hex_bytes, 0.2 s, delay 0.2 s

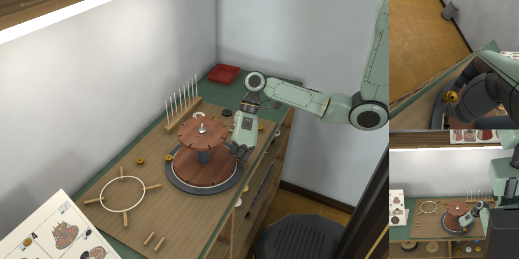R 125 721 712, -20 98 4, -17 0 -98, 12, tips 19 34 149, 21 76 150, 8 54 76, -13 52 67. Base. Camera 779, -3 63 77, 100 5 0

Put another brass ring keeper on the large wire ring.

80C80284D800800800FFF800800800800800800800800800800800800800800800
